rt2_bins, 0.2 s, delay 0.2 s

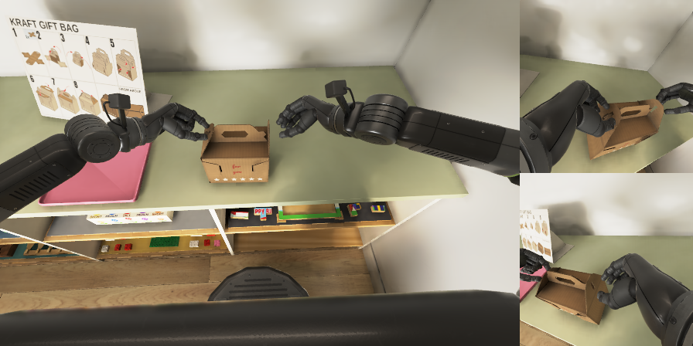R 455 -76 978, 1 71 -70, 100 -1 0, 22, tips 15 28 125, 21 66 126, 4 65 125, -13 66 122, -28 68 109. L 459 121 973, -1 -83 -56, -100 2 0, 11, tips 15 -29 124, 15 -65 125, 6 -44 74, -10 -40 66, -22 -40 59. Base. Head -2 57. Camera 74 -3 1390, 52 -2 -85, -4 -100 0

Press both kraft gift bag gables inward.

0 129 128 128 128 128 128 197 128 128 128 128 128 128 128 128 128 128 128 128 128 128 128 129 128 127 128 128 128 226 128 128 128 128 128 128 128 128 128 128 128 128 128 128 128 128 128 128 128 128
